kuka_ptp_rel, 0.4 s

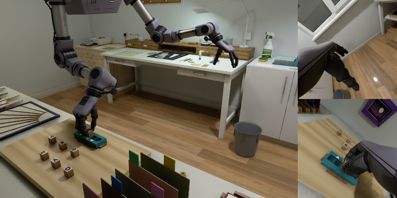R joints -9 1 90 -39 -79 93, 354 -385 78, 3 -3 -100, 7 -100 3, 16, tips 15 32 124, 22 63 125, 5 62 125, -12 43 56, -28 40 51. L joints 21 21 81 23 -66 -4, 592 425 208, 0 0 -100, -100 0 0, 96, tips 15 12 123, 26 -105 124, 5 -106 125, -16 -106 122, -40 -102 103. Torso joints 708. Base. Camera 1030 -847 530, -57 72 -38, 79 61 -3

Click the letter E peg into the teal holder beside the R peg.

R: PTP_REL {A1 0.01, A2 0.06, A3 -0.78, A4 -0.03, A5 0.59, A6 0.48}
R: GRIP(0.8)
R: SET_thumb({thumb_x 1.8, thumb_y 11.1, thumb_z -8.1})
R: SET_index({index_x -0.1, index_y -6.9, index_z -2.3})
R: SET_middle({middle_x 0.0, middle_y -5.6, middle_z -3.3})
L: PTP_REL {A1 -0.05, A2 0.04, A3 0.07, A4 0.02, A5 -0.03, A6 0.02}
